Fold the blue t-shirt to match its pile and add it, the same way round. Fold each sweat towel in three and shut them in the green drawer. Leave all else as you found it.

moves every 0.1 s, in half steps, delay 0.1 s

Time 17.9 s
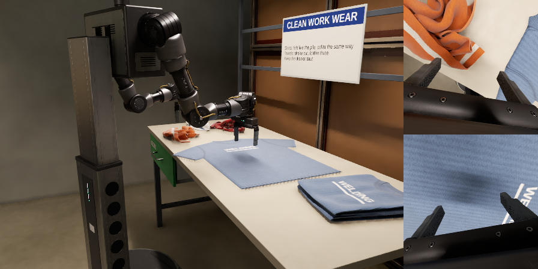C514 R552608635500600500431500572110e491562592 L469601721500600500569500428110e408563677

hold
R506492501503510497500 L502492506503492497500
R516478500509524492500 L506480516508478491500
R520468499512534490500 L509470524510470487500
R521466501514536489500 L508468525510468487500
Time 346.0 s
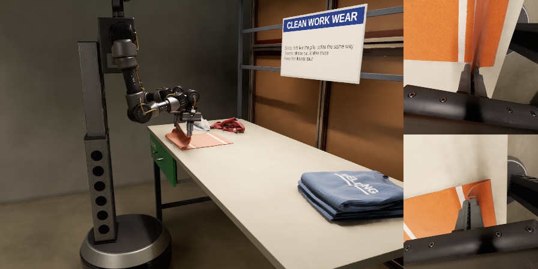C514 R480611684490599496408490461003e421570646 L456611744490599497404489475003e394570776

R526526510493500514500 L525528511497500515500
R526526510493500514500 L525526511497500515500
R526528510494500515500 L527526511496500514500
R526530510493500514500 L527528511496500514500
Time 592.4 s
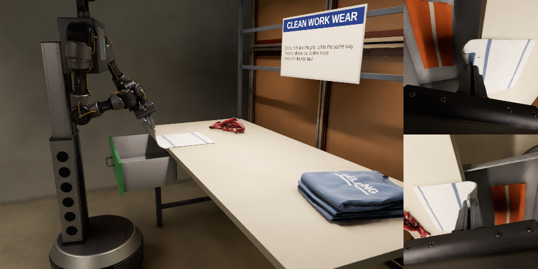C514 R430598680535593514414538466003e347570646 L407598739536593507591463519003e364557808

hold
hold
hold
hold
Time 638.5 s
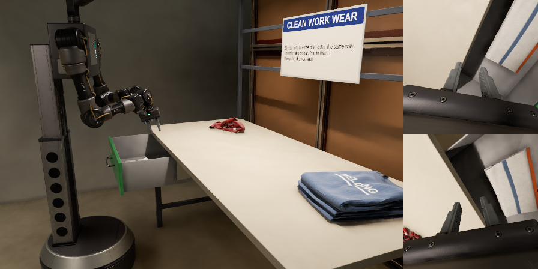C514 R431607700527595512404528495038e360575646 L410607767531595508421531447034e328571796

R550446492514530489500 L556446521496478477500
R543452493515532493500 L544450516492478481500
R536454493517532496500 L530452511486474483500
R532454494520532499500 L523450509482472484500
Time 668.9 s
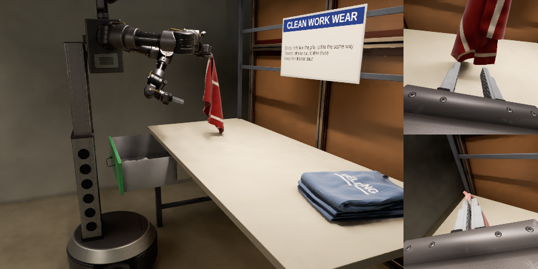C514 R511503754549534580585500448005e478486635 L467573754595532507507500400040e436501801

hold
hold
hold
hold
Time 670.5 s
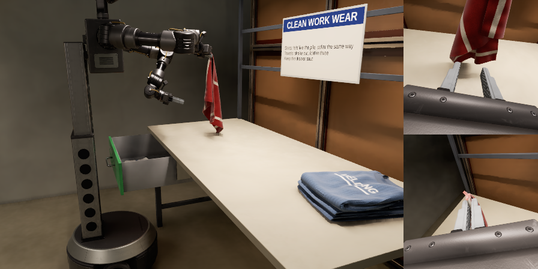C514 R511503755549534580585500448005e478486635 L468573754595532507507500400040e436501801

hold
hold
hold
hold
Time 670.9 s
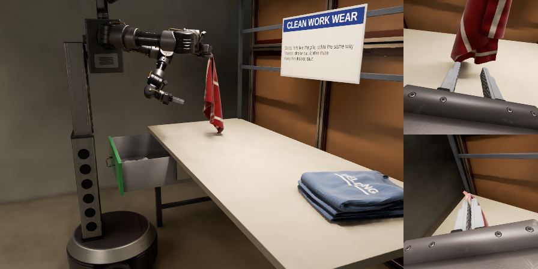C514 R511503755549534580585500448005e478486635 L468573754595532507507500400040e436501801

hold
hold
hold
hold
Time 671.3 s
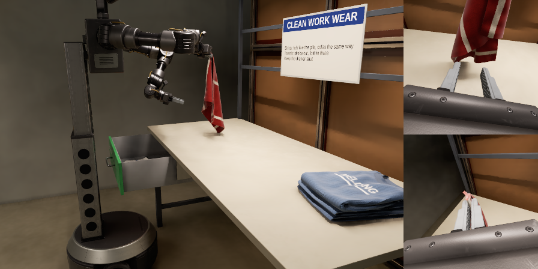C514 R511503755549534580585500448005e478486635 L468573754595532507507500400040e436501801

hold
hold
hold
hold
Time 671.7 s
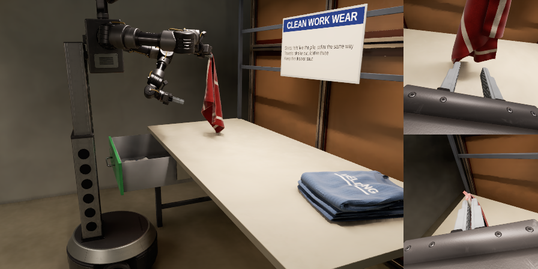C514 R511503755549534580585500448005e478486635 L468573754595532507507500400040e436501801

hold
hold
hold
hold
hold
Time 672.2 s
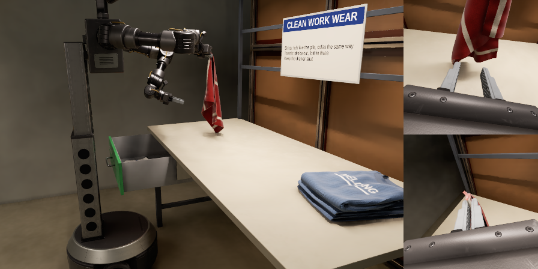C514 R511503755549534580585500448005e478486635 L468573754595532507507500400040e436501801

hold
hold
hold
hold
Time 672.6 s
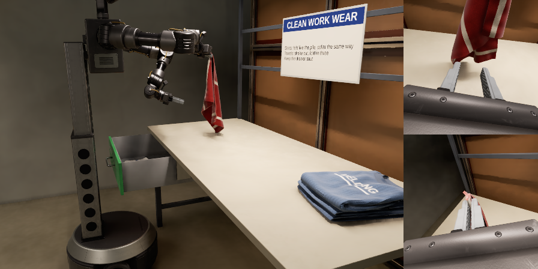C514 R511503755549534580585500448005e478486635 L468573754595532507507500400040e436501801

hold
hold
hold
hold
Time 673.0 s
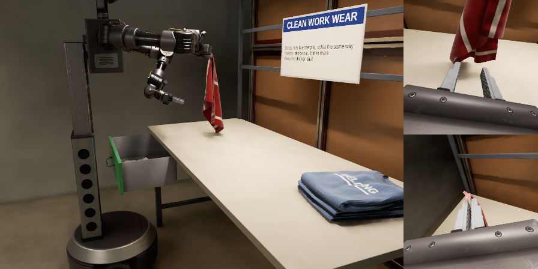C514 R511503755549534580585500448005e478486635 L468573754595532507507500400040e436501801

hold
hold
hold
hold
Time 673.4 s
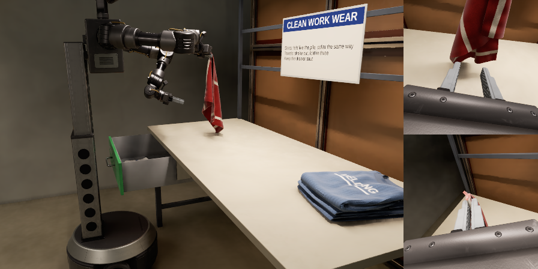C514 R511503755549534580585500448005e478486635 L468573754595532507507500400040e436501801

hold
hold
hold
hold
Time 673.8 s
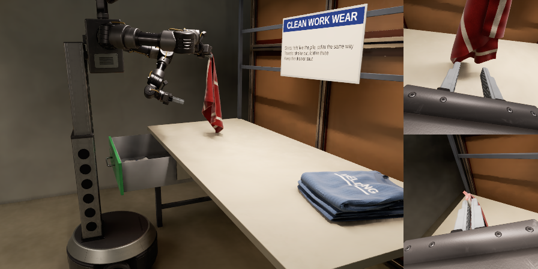C514 R511503755549534580585500448005e478486635 L468573754595532507507500400040e436501801

hold
hold
hold
hold
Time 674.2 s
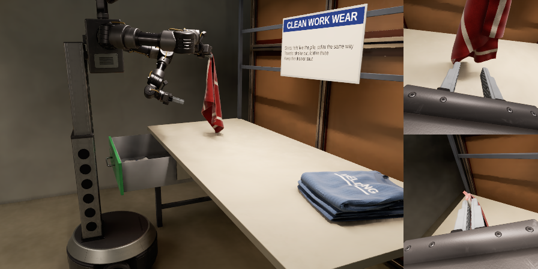C514 R511503755549534580585500448005e478486635 L468573754595532507507500400040e436501801

hold
hold
hold
hold
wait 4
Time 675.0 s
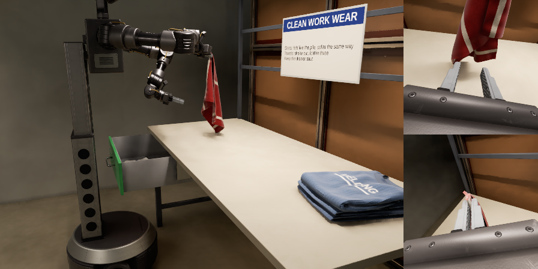C514 R511503755549534580585500448005e478486635 L468573754595532507507500400040e436501801

hold
hold
hold
hold
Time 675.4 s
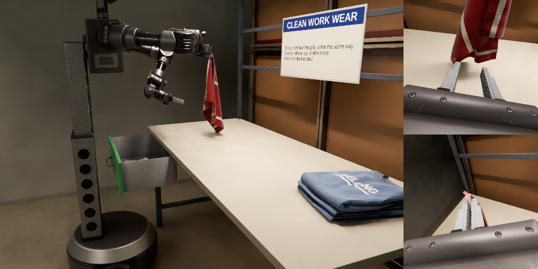C514 R511503755549534580585500448005e478486635 L468573754595532507507500400040e436501801

hold
hold
hold
hold
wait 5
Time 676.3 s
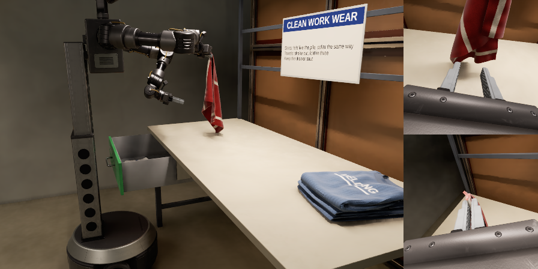C514 R511503755549534580585500448005e478486635 L468573754595532507507500400040e436501801

hold
hold
hold
hold
hold
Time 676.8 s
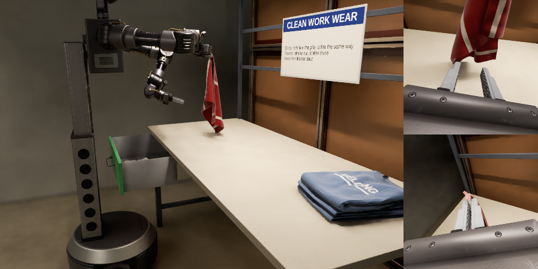C514 R511503755549534580585500448005e478486635 L468573754595532507507500400040e436501801

hold
hold
hold
hold
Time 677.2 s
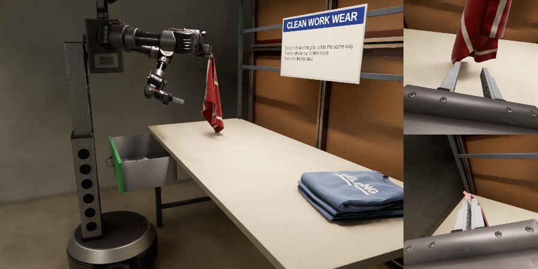C514 R511503755549534580585500448005e478486635 L468573754595532507507500400040e436501801

hold
hold
hold
hold
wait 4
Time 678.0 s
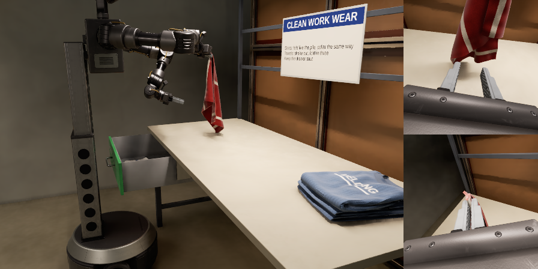C514 R511503755549534580585500448005e478486635 L468573754595532507507500400040e436501801

hold
hold
hold
hold
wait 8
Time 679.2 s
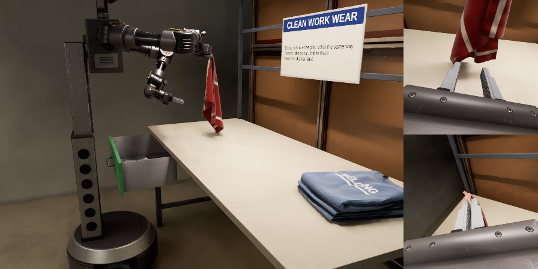C514 R511503755549534580585500448005e478486635 L468573754595532507507500400040e436501801

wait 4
R499498498499498498500
R499498498499496498500
R497498500499494498500
R498500501499494498500
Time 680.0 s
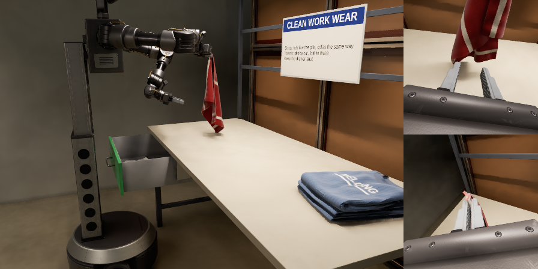C514 R511503754548534581586500449005e478486635 L468573754595532507507500400040e436501801

R498500501500492500500
R498500501500490500500
R498498501502486499500
R497498500502484499500
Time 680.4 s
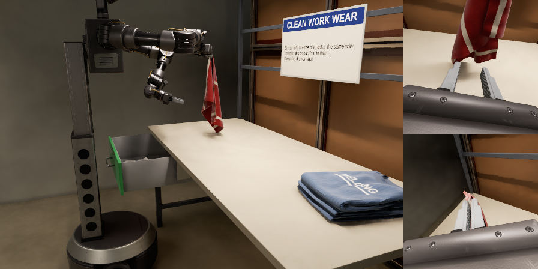C514 R511503755543535583589500454005e478486634 L468573754595532507507500400040e436501801

R496500501500484500500
R497500503500482500500
R497500503500480500500
R496500501500478500500
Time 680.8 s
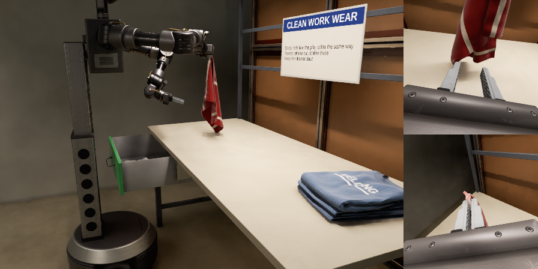C514 R510503755533534588594500465005e477486632 L468573754595532507507500400040e436501801

R494498502500476500500
R496498501500474500500
R495500504500474500500
R495500504500474500500
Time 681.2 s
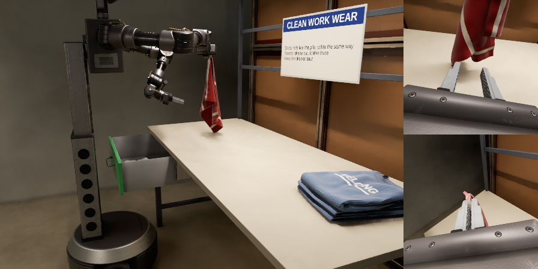C514 R510503755520535592598500479005e477486632 L468573754595532507507500400040e436501801

R495498504500472500500
R494498502500470500500
R494500502500470500500
R495502504500470500500
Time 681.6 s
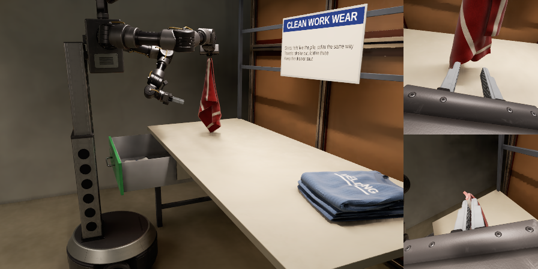C514 R509503756501535594600500499005e478484635 L468573754595532507507500400040e436501801

R495500504500470500500
R495500504500470500500
R494500502500468500500
R494500502500470500500
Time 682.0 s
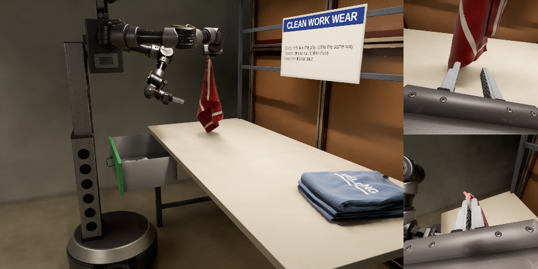C514 R508504757478534591597500523005e480481641 L468573754595532507507500400040e436501801

R495500504500470500500
R494500505500470500500
R494498505500470500500
R494498502500470500500
